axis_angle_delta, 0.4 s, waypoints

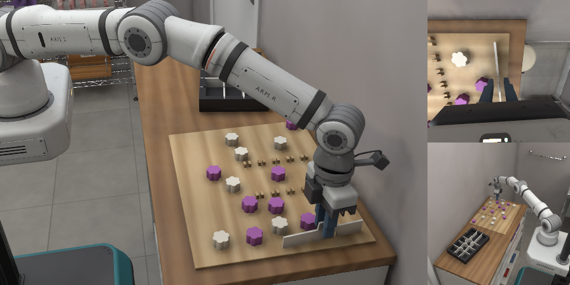R 660 -449 46, 0 0 -100, 8 -100 0, 22. Base. Camera 325 -1080 723, 15 80 -57, 98 -19 -1

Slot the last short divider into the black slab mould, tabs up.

position: 0.0 0.0 0.1; gripper: 0.0
base: 0.0 0.0 0.0
